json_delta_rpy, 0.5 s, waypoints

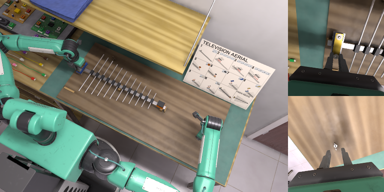R 455 -593 76, -1 0 -100, 98 -22 -1, 34. L 487 212 92, 1 0 -100, 0 -100 0, 17. Base. Camera 8 -413 1343, 37 15 -92, 45 -89 4

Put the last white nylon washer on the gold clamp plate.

{"right": {"position": {"x": -0.1, "y": -0.1, "z": 0.0}}, "left": {"position": {"x": 0.1, "y": 0.5, "z": -6.0}, "rotation": {"roll": -0.1, "pitch": -0.2, "yaw": 0.0}, "grip": 0.11}, "base": {"forward": 0.0, "left": -0.1, "turn_left": 0.0}}
